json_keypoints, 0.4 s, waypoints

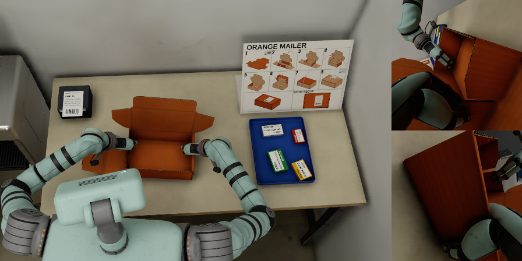R 507 -162 20, 47 2 -88, -3 100 0, 8, tips 13 29 104, 17 50 105, 4 49 105. L 478 70 83, 45 1 -89, -4 100 -1, 6, tips 13 -29 104, 16 -48 105, 4 -47 106. Base. Camera -238 -185 1572, 47 1 -88, 6 -100 3
{"right": {"points": [450.1, -163.5, 125.5, 507.1, -175.5, 19.7, 506.4, -147.6, 19.8], "thumb": [12.5, 28.9, 103.7], "index": [17.1, 49.5, 105.0], "middle": [3.5, 49.3, 104.9]}, "left": {"points": [423.7, 69.1, 190.1, 477.7, 83.3, 83.0, 478.7, 57.5, 83.3], "thumb": [13.1, -29.2, 104.2], "index": [16.1, -48.0, 105.0], "middle": [3.5, -47.1, 105.6]}, "base": [0.0, 0.0, 0.000]}

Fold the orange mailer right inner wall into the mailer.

{"right": {"points": [449.4, -164.3, 118.3, 507.7, -172.0, 13.3, 507.1, -152.0, 13.3], "thumb": [13.4, 31.4, 103.1], "index": [17.1, 48.4, 104.7], "middle": [3.6, 49.2, 104.6]}, "left": {"points": [441.7, 132.3, 222.4, 468.6, 143.6, 103.6, 470.4, 96.0, 109.1], "thumb": [13.1, -18.6, 104.2], "index": [17.1, -58.6, 105.1], "middle": [3.5, -60.2, 104.6]}, "base": [0.0, 0.1, 0.000]}
